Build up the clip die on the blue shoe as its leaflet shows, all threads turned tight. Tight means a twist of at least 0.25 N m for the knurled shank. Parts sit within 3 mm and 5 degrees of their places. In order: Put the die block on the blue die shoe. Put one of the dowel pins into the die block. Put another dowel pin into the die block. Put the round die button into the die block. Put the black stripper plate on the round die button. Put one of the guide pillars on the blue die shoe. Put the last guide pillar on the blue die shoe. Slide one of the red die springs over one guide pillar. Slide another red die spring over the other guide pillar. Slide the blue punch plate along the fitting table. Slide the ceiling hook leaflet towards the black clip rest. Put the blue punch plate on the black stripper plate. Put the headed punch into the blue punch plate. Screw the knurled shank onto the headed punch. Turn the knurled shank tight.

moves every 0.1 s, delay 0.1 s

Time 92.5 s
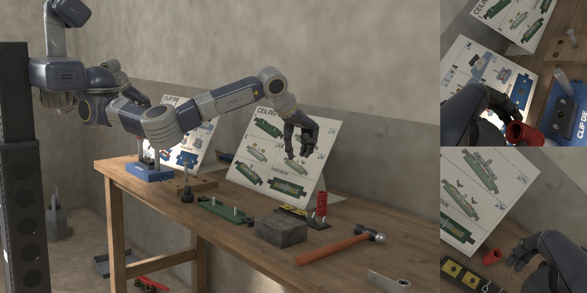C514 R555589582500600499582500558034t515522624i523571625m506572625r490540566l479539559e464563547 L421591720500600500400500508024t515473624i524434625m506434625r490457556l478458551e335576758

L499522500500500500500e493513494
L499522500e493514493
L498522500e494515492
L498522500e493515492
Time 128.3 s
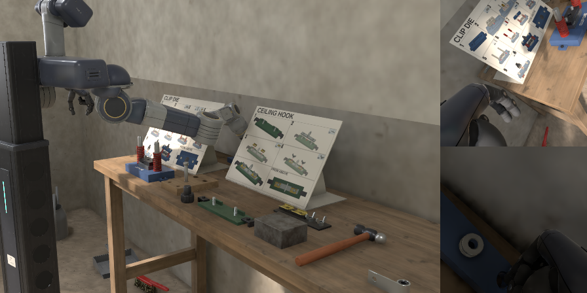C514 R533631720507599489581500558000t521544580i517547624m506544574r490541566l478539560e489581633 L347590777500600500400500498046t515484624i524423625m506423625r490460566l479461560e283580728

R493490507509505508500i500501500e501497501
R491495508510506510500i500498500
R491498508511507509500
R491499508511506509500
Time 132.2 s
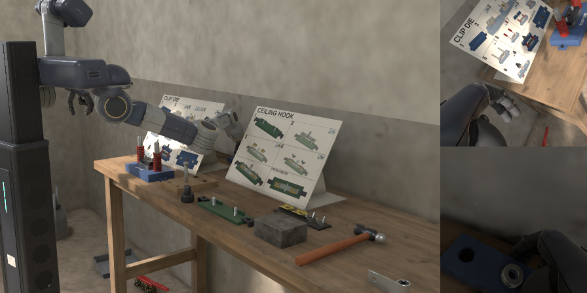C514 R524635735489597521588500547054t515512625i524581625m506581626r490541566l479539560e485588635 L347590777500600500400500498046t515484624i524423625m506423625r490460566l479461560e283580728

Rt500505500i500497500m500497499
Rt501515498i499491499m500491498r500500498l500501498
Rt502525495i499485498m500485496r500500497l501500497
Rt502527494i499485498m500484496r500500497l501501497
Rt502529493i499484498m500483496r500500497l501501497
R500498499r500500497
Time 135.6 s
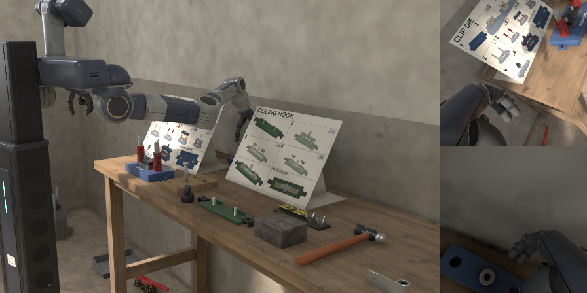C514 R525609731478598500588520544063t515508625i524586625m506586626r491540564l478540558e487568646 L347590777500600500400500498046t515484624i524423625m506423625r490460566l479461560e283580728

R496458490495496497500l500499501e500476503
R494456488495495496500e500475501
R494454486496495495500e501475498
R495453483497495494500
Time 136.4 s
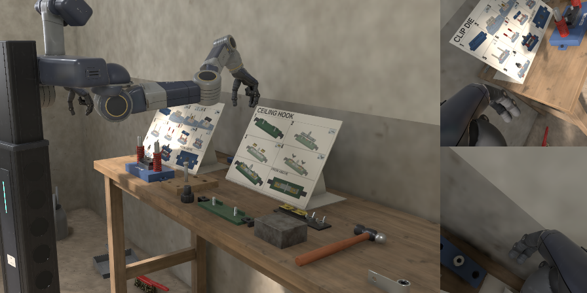C514 R522570718495599487583511554063t515508625i524586625m506586626r491540566l479539560e489548639 L347590777500600500400500498046t515484624i524423625m506423625r490460566l479461560e283580728

R500480483500498497500
R500489490
R500496497500499500500
R500500499
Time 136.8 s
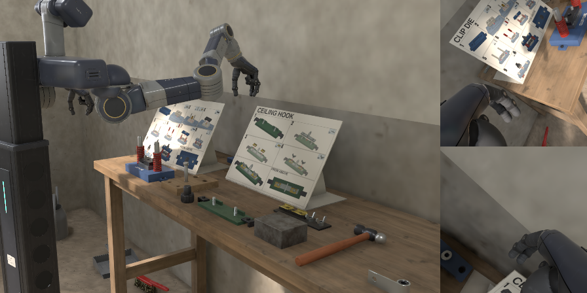C514 R522561711500599488582507557063t515508625i524586625m506586626r491540566l479539560e490544633 L347590777500600500400500498046t515484624i524423625m506423625r490460566l479461560e283580728

hold
B500499500
B499491499
B496477498
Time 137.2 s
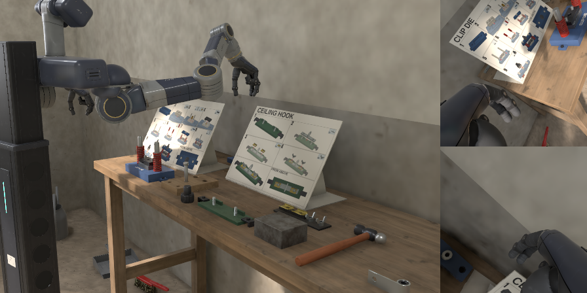C514 R522561711500599487582507557063t515508625i524586625m506586626r491540566l479539560e491544633 L347590777500600500400500498046t515484624i524423625m506423625r490460566l479461560e283580728

B494462498
B492452497
B492449497
B492453497
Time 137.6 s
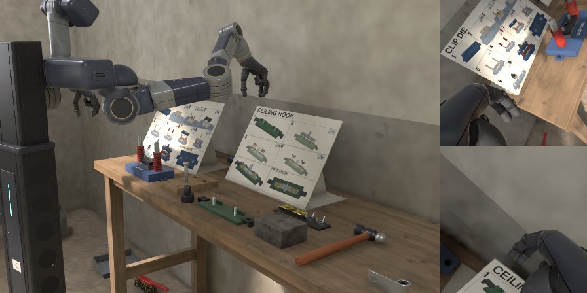C514 R536561696500599487582507557063t515508625i524586625m506586626r491540566l479539560e505544616 L360589763500600500400500499046t515484624i524423625m506423625r490460566l479461560e298580714

B494463498
B496478499
hold
hold
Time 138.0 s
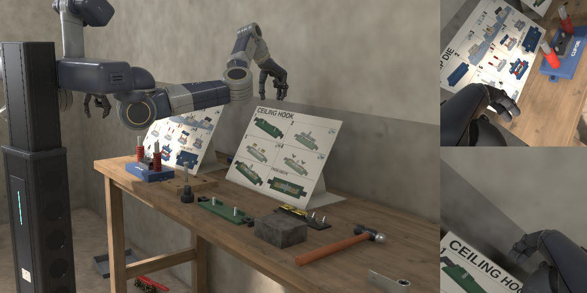C514 R546562684499599488582507556063t515508625i524586625m506586626r491540566l479539560e512544608 L371589752499600501400499499046t515484624i524423625m506423625r490460566l479461560e305580706

hold
hold
hold
hold
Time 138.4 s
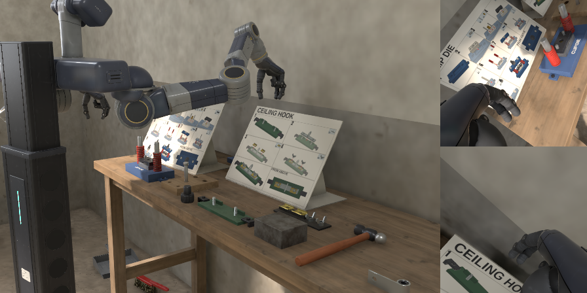C514 R544561686500599487582507556063t515508625i524586625m506586626r491540566l479539560e511544608 L369590754500600500400500499046t515484624i524423625m506423625r490460566l479461560e305580706

hold
hold
R508500491498500500500t500501500i500497500m500497500
R519501480497499500500t500510500i500489500m500489500
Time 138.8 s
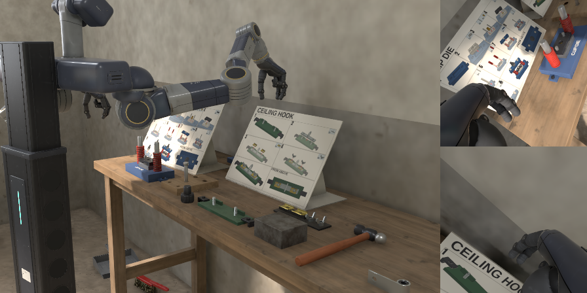C514 R545561685500599487582507556063t515508625i524586625m506586626r491540566l479539560e512544608 L370590753500600500400500499046t515484624i524423625m506423625r490460566l479461560e305580706

R526502474496499501500t500511500i500488500m500488500
R528503472495499501500t500510500i500488500m500487500
R528503472494499500500t500510500i500488500m500488500
R527503473494499500500t500510500i500495500m500494500e500495494
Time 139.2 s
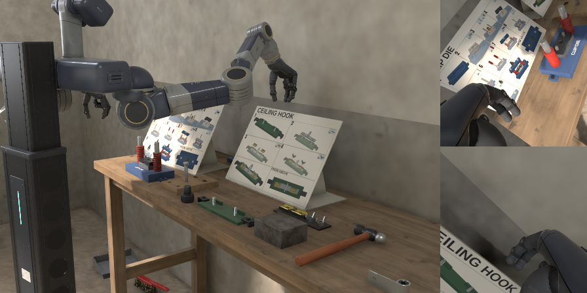C514 R555562675499598481581512557040t515518625i524573625m506573626r491540566l479539560e512544604 L370590753500600500400500499046t515484624i524423625m506423625r490460566l479461560e305580706

R526504473494499501500t500502500i499497500
R525507473494499501500t501507498i499494499m500494498r500500499l500500499
R522513474494499500500t500504500i500497500m500498500r499500500l501500500
R518519476495500500500t501509498i500497499m500496498r500500499l500500499
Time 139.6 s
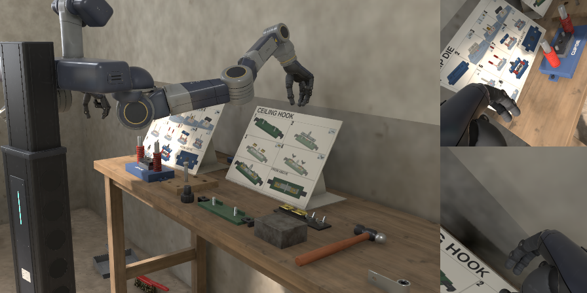C514 R567564664498596472580518557024t515526624i523565625m506565625r491540566l479539559e513543601 L370590753500600500400500499046t515484624i524423625m506423625r490460566l479461560e305580706

R510519483t500500501i500501500m500501500r500500501l500500501
R502516490
R499512494t499497501m500502501
R499510496
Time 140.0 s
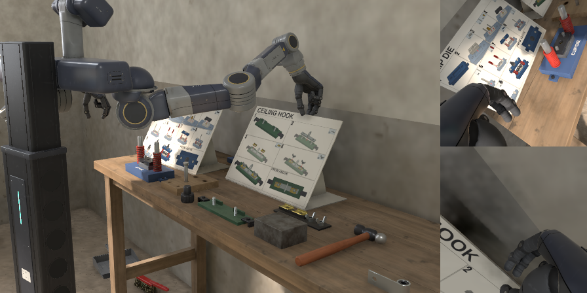C514 R572572656498595467580521556018t515530624i524564625m506563625r490540566l479539560e514548597 L370590753500600500400500499046t515484624i524423625m506423625r490460566l479461560e305580706

R499505497
hold
hold
Rt500505500i500497500m500496500
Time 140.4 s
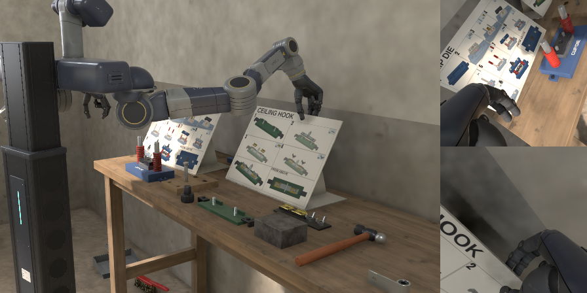C514 R572575655498595467580521556020t515529625i524564625m506564625r490540567l479539560e514550595 L370590753500600500400500499046t515484624i524423625m506423625r490460566l479461560e305580706

Rt500506500i500496500m500495500
Rt500506500i500496500m500495500
Rt500506500i500496500m500495500
Rt500505500i500496500m500495500
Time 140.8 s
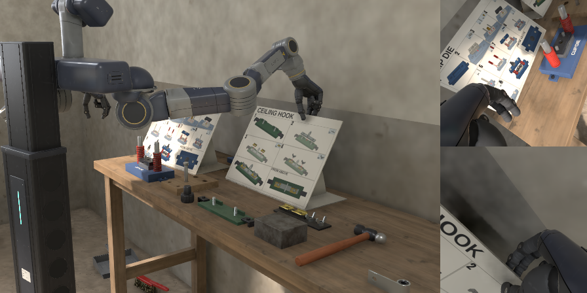C514 R572575655498595467580521556009t515535625i524560625m506559625r490540567l479539560e514550595 L370590753500600500400500499046t515484624i524423625m506423625r490460566l479461560e305580706

Rt500505500i500496500m500495500
Rt500505500i500496500m500499500
Rt500501499i500495500
Rt500501499i500495500m500500499
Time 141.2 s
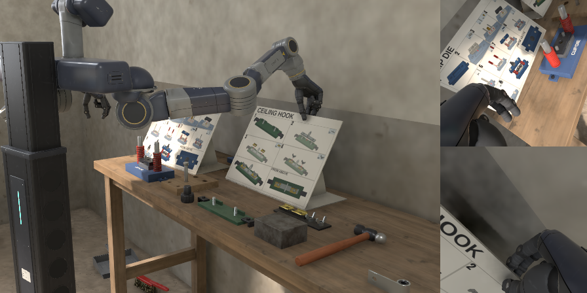C514 R572575655498595467580521556001t515539625i524555625m506556626r490540567l479539560e514550595 L370590753500600500400500499046t515484624i524423625m506423625r490460566l479461560e305580706

Rt500506498i499499499m500496498r500500499l500500499
Rt501512497i499497498m500494498r500500497l500501498
Rt502517494i498495497m499492497l501500497
Ri499494497r500500497l501501497
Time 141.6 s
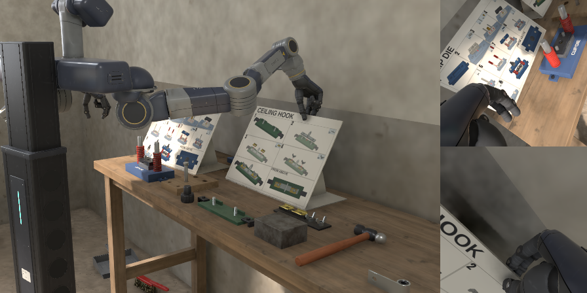C514 R572575655498595467580521556000t515541625i524554625m507556626r490540565l478539559e514550595 L370590753500600500400500499046t515484624i524423625m506423625r490460566l479461560e305580706

Rm499492496r500500497
Rr500500497l501500498
Ri498493498r500500497l500500498
Rr500500497l500500498
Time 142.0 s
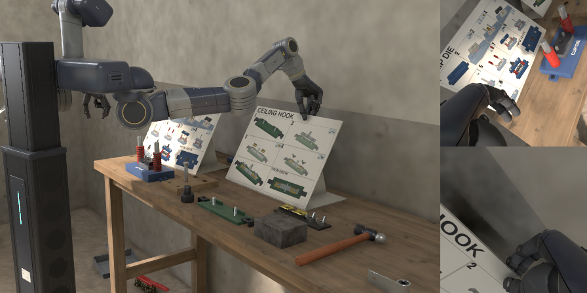C514 R572575655498594467580521556000t515541624i524554625m506556626r490540561l479540555e514550595 L370590753500600500400500499046t515484624i524423625m506423625r490460566l479461560e305580706

R500500499
R501501498r500501497l500501498
R504501493
R508501488e500499495
R510501485500500500500r499501499l500501498e500497493
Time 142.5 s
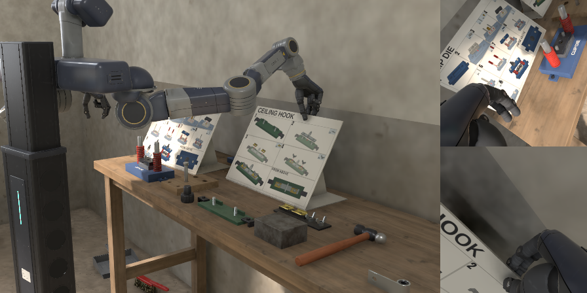C514 R572575654498595467580521556000t515541624i523554625m506555626r491541557l479541553e514550595 L370590753500600500400500499046t515484624i524423625m506423625r490460566l479461560e305580706

R511501484
R511501484
R510501485t502514495i499493497r500501499
R509501487
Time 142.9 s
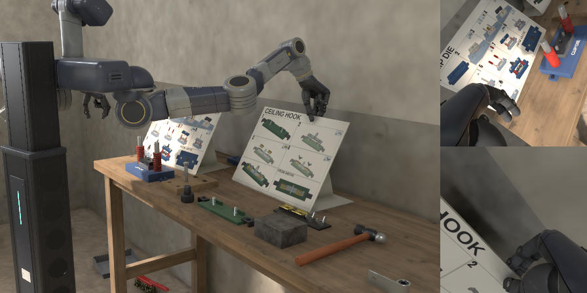C514 R577575649498595467580521556000t515541624i523554625m506555625r490542556l478542551e514549592 L370590753500600500400500499046t515484624i524423625m506423625r490460566l479461560e305580706

R507501488
R504500492
hold
hold
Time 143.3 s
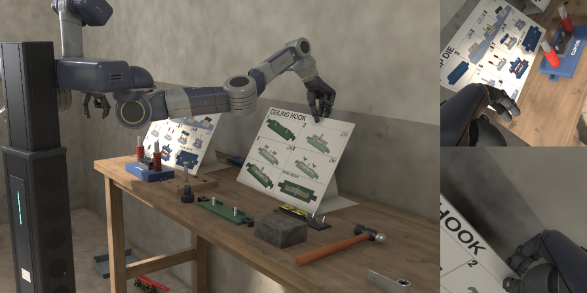C514 R580575644498595467580521556000t515541624i524554625m506555625r490543556l478542551e514549590 L370590753500600500400500499046t515484624i524423625m506423625r490460566l479461560e305580706

hold
R505501492
R510501485
R512501481
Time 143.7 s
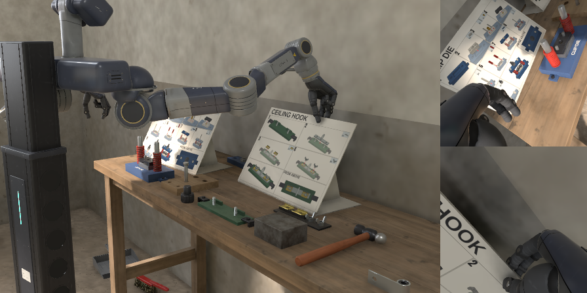C514 R582575643498594467580521556000t515541624i524554625m506555625r490543556l478542551e514549590 L370590753500600500400500499046t515484624i524423625m506423625r490460566l479461560e305580706

R512501480
R512501480
R512501481
R512501481
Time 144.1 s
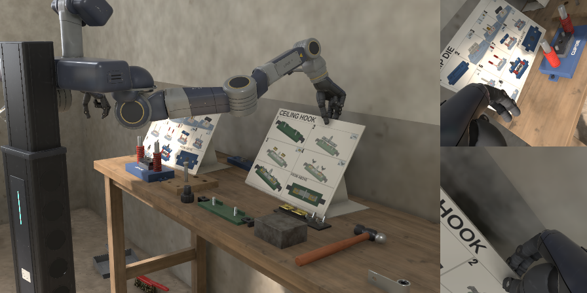C514 R587575635498595467580521556000t515541624i524555625m506555625r490543556l478542551e514549588 L370590753500600500400500499046t515484624i524423625m506423625r490460566l479461560e305580706

R512501481
R511501482
R509501485
R505501490
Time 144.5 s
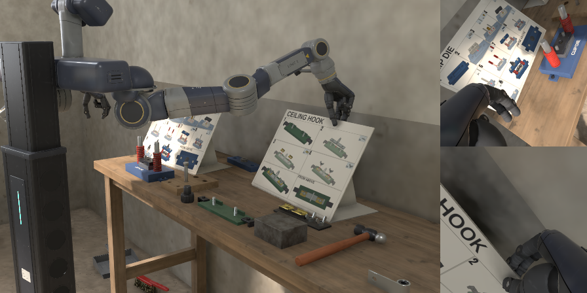C514 R592575628498595467580521556000t515541624i524555625m506555625r490543556l478542551e514549588 L370590753500600500400500499046t515484624i524423625m506423625r490460566l479461560e305580706

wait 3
Rt500507498i499496499m500497499
Rt500499500i500499500m500499500
Rt500499500i500501500m500501500
Rt500497500i500503500m500503500
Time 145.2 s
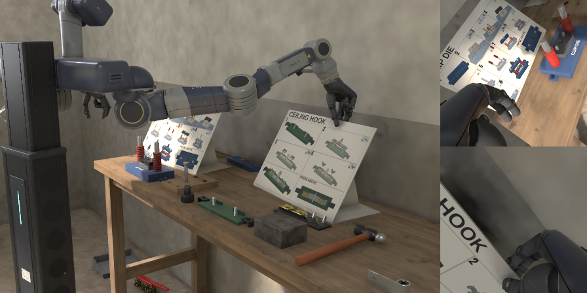C514 R593575627498595467580521556001t515540625i524555626m506555626r490543556l478542551e514549587 L370590753500600500400500499046t515484624i524423625m506423625r490460566l479461560e305580706

Rt500497500i500504500m500504500
Rt500492500i500508500m500508500r500499502l500499501
Rt500484500i500514500m500515500r500498506l501498505
R499499500t500478500i499516500m500517500r500499505l500499504
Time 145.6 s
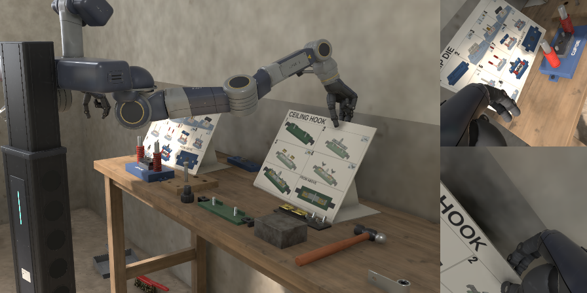C514 R593576627498595467580521556014t515533625i524562626m506562626r490542557l478541551e514549587 L370590753500600500400500499046t515484624i524423625m506423625r490460566l479461560e305580706

Rt500476499i499521500m500523499l501498504
Ri500517500m500516500r500500502l500499504
Rr500500502l501499504
Rr500500502l500500503
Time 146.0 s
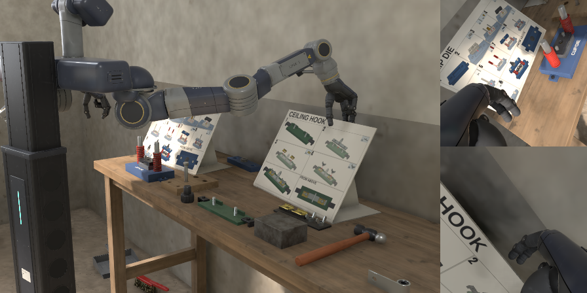C514 R593576627498595467580521556063t515508624i524586626m507587625r490541562l478539557e514549587 L370590753500600500400500499046t515484624i524423625m506423625r490460566l479461560e305580706

Rr500500502
Rr500500502
hold
Rr500499501
Rr500499501
Re501507506
Re502514511
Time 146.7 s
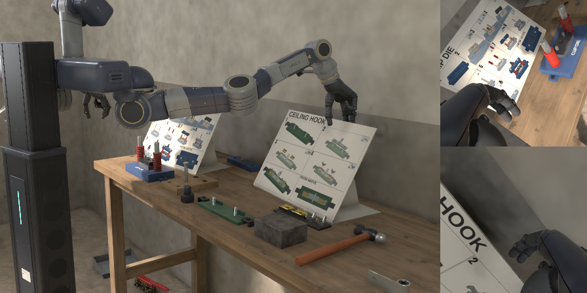C514 R593576627498595467580521556066t515506624i524588626m507588626r490540566l478539560e514550588 L370590753500600500400500499046t515484624i524423625m506423625r490460566l479461560e305580706

Re502514513
Re501514514
Re500514515
Re500510515
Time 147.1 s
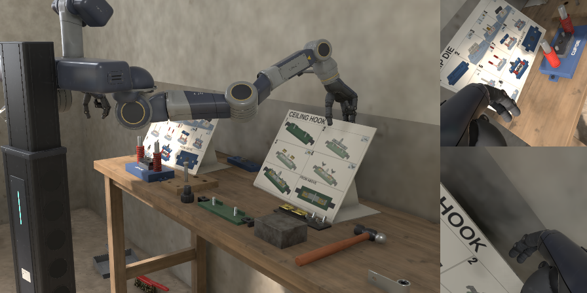C514 R593576627498595468580521556066t515506624i524588626m506588626r490540566l478539560e515555592 L370589753500600500400500499046t515484624i524423625m506423625r490460566l479461560e305580706

Re500508516
Re499508517
Re498507518 Le501499501
Re498505519
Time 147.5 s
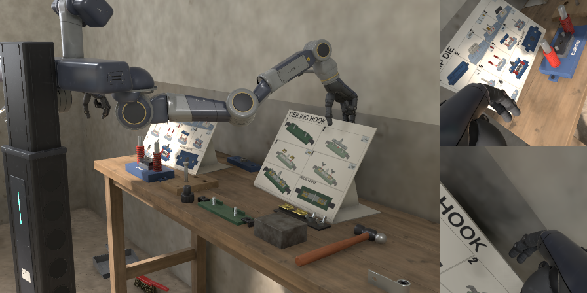C514 R593576627498595468580521556066t515506624i524588626m506588626r490540566l478539560e514560600 L370590753500600500400500499046t515484624i524423625m506423625r490460566l479461560e305580706

Re497504518
Re496504518
Re496502517
Re496500517
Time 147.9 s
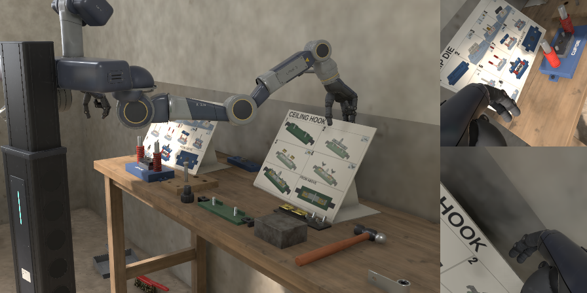C514 R593576627498595468580521556066t515506624i524588626m506588626r490540566l478539560e513562606 L370590753500600500400500499046t515484624i524423625m506423625r490460566l479461560e305580706

Re495498519
Re495496519
Re495495517
Re494495517
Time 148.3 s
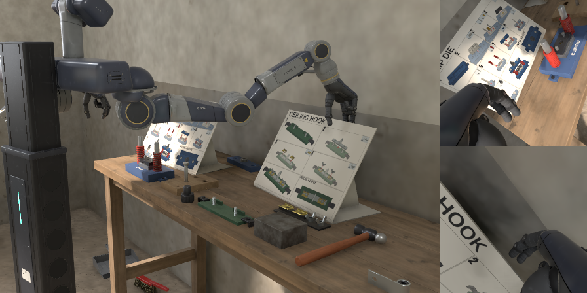C514 R593576627498595468580521556066t515506624i524588626m506588626r490540566l478539560e511562613 L370589753500600500400500499046t515484624i524423625m506423625r490460566l479461560e305580706

Re494494516
Re495492515
Re494490514 Le501500501
Re493489514
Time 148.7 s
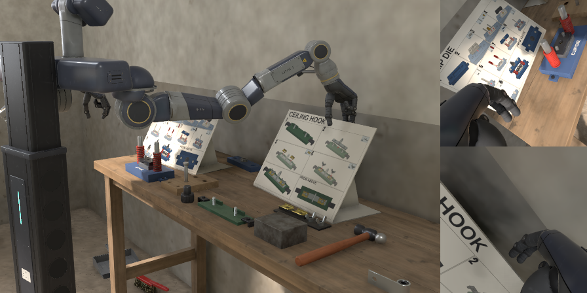C514 R593576627498595468580521556066t515506624i524588626m507588626r490540566l478539560e509559620 L370589753500600500400500499046t515484624i524423625m506423625r490460566l479461560e305580706

R499499499e495488511
Re494488510
Re494486510
R500496500
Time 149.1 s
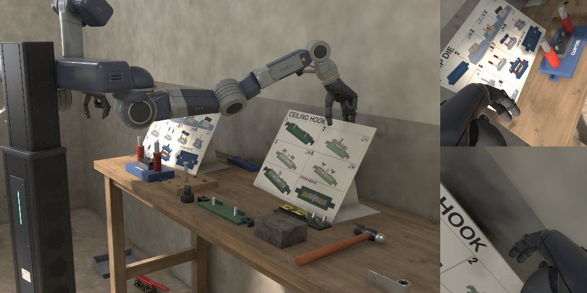C514 R593576627498595468580521556066t515506624i524588626m506588626r490540566l478539560e506554626 L370590753500600500400500499046t515484624i524423625m506423625r490460566l479461560e305580706

R501492501
R503486501
R504482503
R497482509500501499500
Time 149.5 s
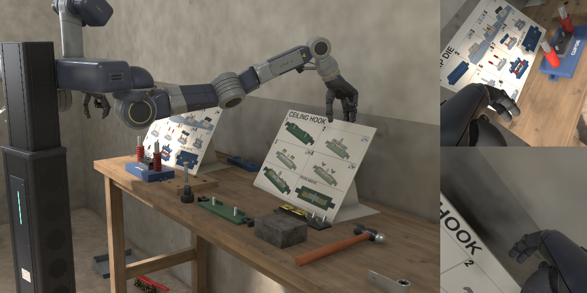C514 R594572628498594467580521556066t515506624i524588626m507588626r490540566l478539560e506549625 L370590753500600500400500499046t515484624i524423625m506423625r490460566l479461560e305580706

R486483514501502498500
R475486522501503497500e482507535
R467488527501504497500e473512542
R460489530501504497500
